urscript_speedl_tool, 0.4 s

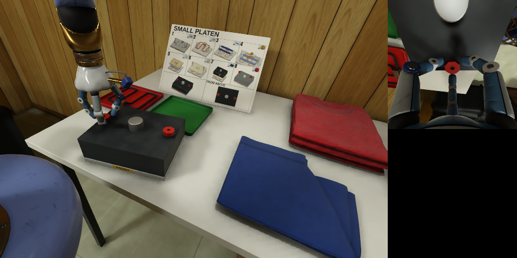R -232 317 464, 0 100 0, -70 0 -71, 41, tips 0 -28 146, 25 14 146, -25 15 147. Camera 416, 4 60 80, 100 -7 0

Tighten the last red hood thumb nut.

speedl(in_tool([0.001, 0.000, 0.005, 0.00, 0.00, 0.00]), a=5)
rq_move(181)
set_thumb([0.000, 0.000, 0.000])
set_index([0.000, 0.000, 0.000])
set_middle([0.000, 0.000, 0.000])
